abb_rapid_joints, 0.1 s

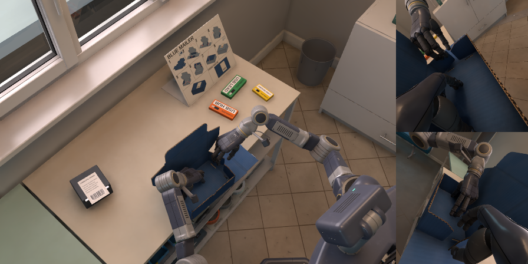R joints 38 69 -59 73 97 -76 -46, 567 -110 63, 5 25 -97, 30 92 25, 41, tips 15 19 124, 24 75 125, 6 75 125, -10 40 66, -22 39 59. L joints 17 70 -52 56 83 -88 -57, 581 54 17, 0 0 -100, -4 100 0, 96, tips 15 9 124, 24 -101 126, 7 -102 125, -10 -40 66, -22 -39 59. Torso joints 356. Base. Camera 86 558 1458, 38 -41 -83, -72 -69 1
T_ROB_R: MoveAbsJ [38.1,68.8,-58.6,73.2,97.2,-75.9,-46.1], vmax, fine, tool0;
T_ROB_R: g_MoveTo 40.9;
T_ROB_R: Set_thumb [15.1,19.0,124.4];
T_ROB_R: Set_index [23.9,74.6,125.5];
T_ROB_R: Set_middle [6.1,75.1,125.4];
T_ROB_R: Set_ring [-9.8,40.2,66.0];
T_ROB_R: Set_little [-21.5,39.1,59.5];
T_ROB_L: MoveAbsJ [16.9,70.4,-51.7,56.2,82.5,-87.9,-57.1], vmax, fine, tool0;
T_ROB_L: g_MoveTo 96.0;
T_ROB_L: Set_thumb [14.8,9.4,123.8];
T_ROB_L: Set_index [23.5,-101.4,125.7];
T_ROB_L: Set_middle [6.8,-102.0,124.7];
T_ROB_L: Set_ring [-10.1,-40.1,66.1];
T_ROB_L: Set_little [-21.7,-38.9,59.3];
Set_torso [355.6];
Set_base [0.0,0.0,0.0];

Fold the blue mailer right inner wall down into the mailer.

T_ROB_R: MoveAbsJ [38.4,69.2,-60.3,75.6,93.1,-71.4,-48.8], vmax, fine, tool0;
T_ROB_R: g_MoveTo 42.0;
T_ROB_R: Set_thumb [15.2,18.3,124.4];
T_ROB_R: Set_index [23.9,74.2,125.4];
T_ROB_R: Set_middle [6.1,75.7,125.3];
T_ROB_R: Set_ring [-9.8,40.7,65.5];
T_ROB_R: Set_little [-21.1,39.0,59.0];
T_ROB_L: MoveAbsJ [16.8,69.2,-52.2,55.5,81.7,-87.1,-58.3], vmax, fine, tool0;
T_ROB_L: Set_thumb [14.7,9.6,124.2];
T_ROB_L: Set_index [23.6,-103.6,125.6];
T_ROB_L: Set_middle [6.6,-102.4,125.2];
T_ROB_L: Set_ring [-10.2,-40.2,65.9];
T_ROB_L: Set_little [-21.4,-38.9,59.3];
